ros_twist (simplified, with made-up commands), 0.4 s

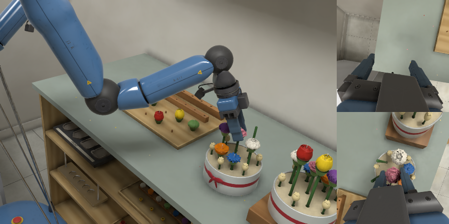R 487 -567 167, 18 -38 -91, -91 -42 0, 38. L 400 238 194, 41 3 -91, -2 -100 -4, 94. Base. Camera -297 -1005 739, 63 58 -52, 71 -70 8

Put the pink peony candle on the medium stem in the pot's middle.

right_twist: {linear: {x: 0.001, y: 0.000, z: -0.031}, angular: {x: 0.00, y: 0.00, z: 0.00}}
right_gripper: {position: 0.029}
left_twist: {linear: {x: 0.000, y: 0.000, z: 0.000}, angular: {x: 0.00, y: 0.00, z: 0.00}}
left_gripper: {position: 0.094}
cmd_vel: {linear: {x: 0.000, y: 0.000}, angular: {z: 0.000}}
